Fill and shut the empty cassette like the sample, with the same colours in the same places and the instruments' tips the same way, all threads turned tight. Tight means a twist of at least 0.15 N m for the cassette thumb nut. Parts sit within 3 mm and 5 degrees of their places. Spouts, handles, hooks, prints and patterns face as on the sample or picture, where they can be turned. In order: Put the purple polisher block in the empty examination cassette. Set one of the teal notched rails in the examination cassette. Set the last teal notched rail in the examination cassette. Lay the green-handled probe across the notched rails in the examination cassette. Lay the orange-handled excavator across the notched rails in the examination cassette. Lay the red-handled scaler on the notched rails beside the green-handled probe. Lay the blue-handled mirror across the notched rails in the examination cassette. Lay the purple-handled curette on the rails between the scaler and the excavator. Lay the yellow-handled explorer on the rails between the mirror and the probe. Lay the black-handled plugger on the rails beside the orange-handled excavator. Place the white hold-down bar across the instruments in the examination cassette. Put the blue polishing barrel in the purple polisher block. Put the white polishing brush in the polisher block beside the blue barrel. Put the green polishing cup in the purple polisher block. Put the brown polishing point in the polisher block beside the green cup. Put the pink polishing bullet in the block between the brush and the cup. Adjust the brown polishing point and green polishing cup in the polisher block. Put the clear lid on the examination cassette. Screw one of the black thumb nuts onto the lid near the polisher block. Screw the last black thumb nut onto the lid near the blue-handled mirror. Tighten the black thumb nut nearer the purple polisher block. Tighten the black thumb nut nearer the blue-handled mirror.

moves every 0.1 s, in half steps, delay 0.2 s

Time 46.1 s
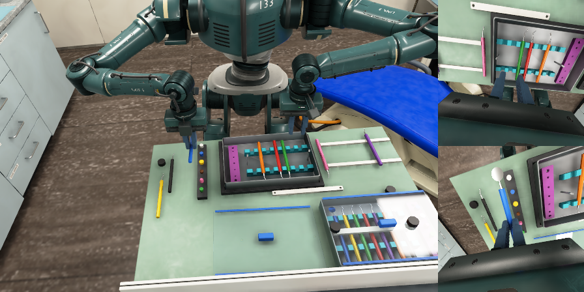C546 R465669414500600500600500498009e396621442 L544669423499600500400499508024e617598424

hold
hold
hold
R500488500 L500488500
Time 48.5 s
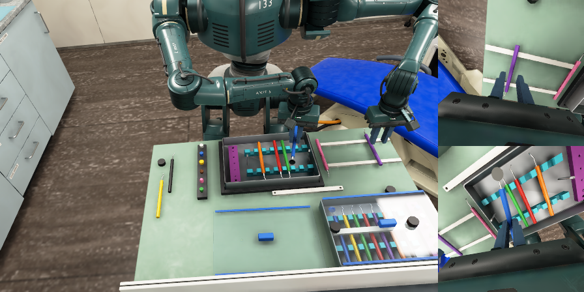C546 R545679423499600502402499518009e468620418 L608685423500600500400500497024e644606483

R507536500
R500518500
hold
hold
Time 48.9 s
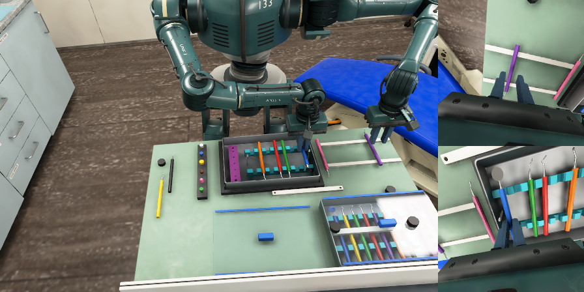C546 R550689423500600501400500498009e476624421 L607685423500600500400500497024e644606483

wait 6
R498506499 L500508500
R500512497 L500516500
R500518497 L500526500
R500520500 L500532500
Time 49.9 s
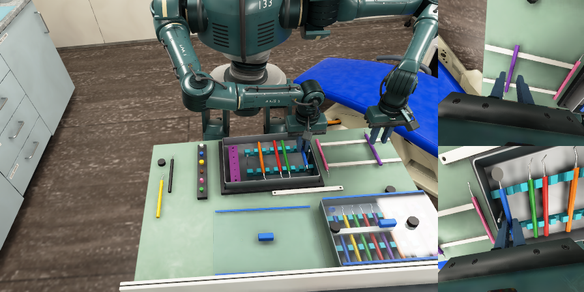C546 R550689423500600501400500499009e476625421 L607686423500600500400500497024e644605483

R502520501 L500532500
R502514501 L500528500
R500506500 L500522500
L500516500
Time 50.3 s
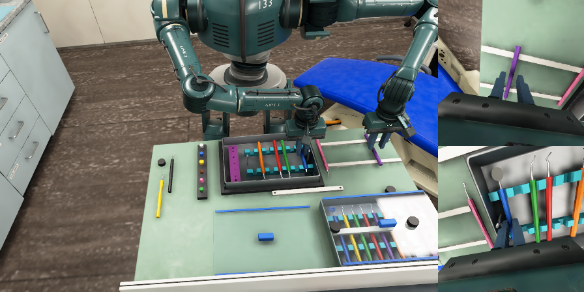C546 R550694423500600501400500499009e476627422 L607692423500600500400500497024e644605480

L500510500
hold
hold
hold
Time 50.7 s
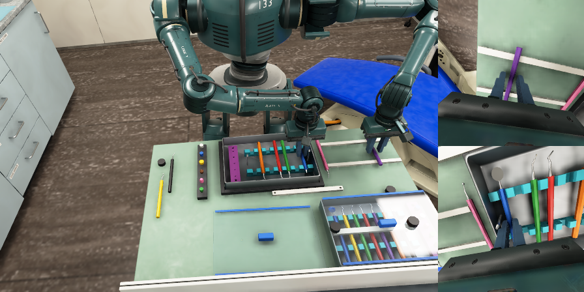C546 R550694423500600500400500499009e476627422 L607696423500600500400500497024e644605478

R500502500501498498510 L500500500500500500476
R500502500503500500507
R500502500502500501500
hold
hold
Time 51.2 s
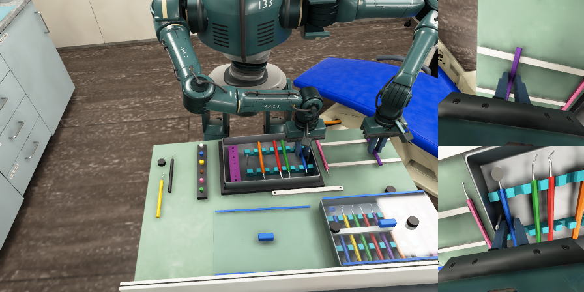C546 R550694423500600501400500498016e476627422 L607696423500600500400500497010e644605478

hold
R500494500
R500482500
R500458500e495474491 L500492500
R500432500e497462488 L500478500
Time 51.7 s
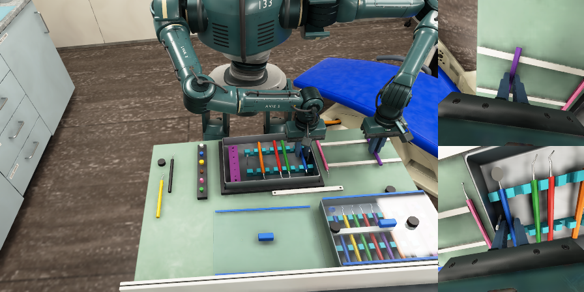C546 R550694423500600501400500498016e476627422 L607696423500600500400500497009e644605478

R490416497500500500508e487458485 L493456500500506500500
R473410492e469454481 L483432499500518500500
R447424484 L459432501500544500500
R421454477 L429456501500576500500
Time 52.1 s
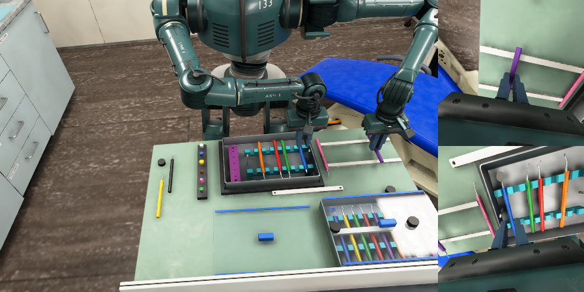C546 R549681423500600501400500498019e474620419 L607691423500600500400500499009e644605480

R404482471 L407478499500598500500
R398502469 L402492500502606501500
R398508469 L402496500500606503500e482494403
R398510469 L403498501500604503500e471490397
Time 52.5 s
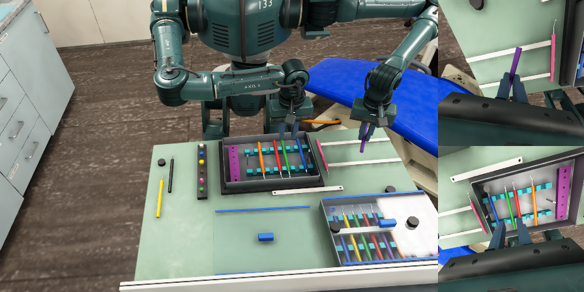C546 R534669418500600501400500498024e458614415 L593680423500600500413500548009e644605474

R398510469 L403496501499606502500e459488393
R395512469 L403498501499606502500e449494393
R396510471 L403498501500606503500e435494394
R398510469 L403496501502606501500e424494396
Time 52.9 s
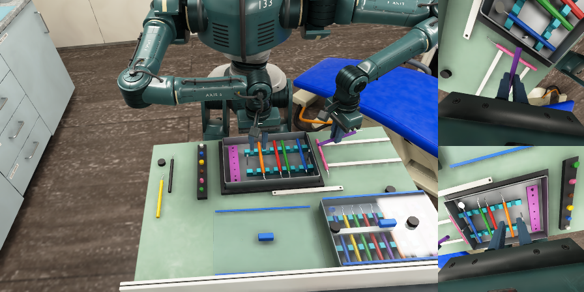C546 R511671411500600501400500498024e436615417 L572679423500600500475500597009e637603451

R398510469 L403496501500604500500e415490401
R396510471 L403498501499604502500e410492413
R398510469500502500500 L403498501500606503500e405490424
R398508469 L403498501502606501500
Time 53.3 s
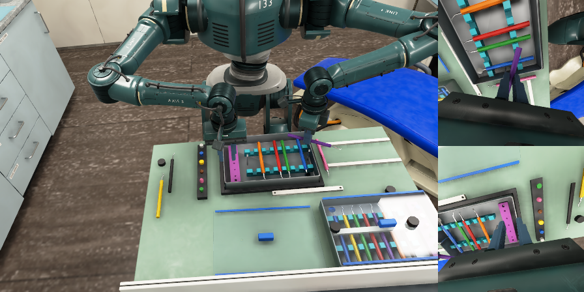C546 R489673404500600501400500498024e416614424 L551679423500600501552499586009e621601428

R398510469 L413514501500594500500
R398510469 L432542500499576502500
R399508470 L457552500500548503500
R398508469 L483544499499520502500
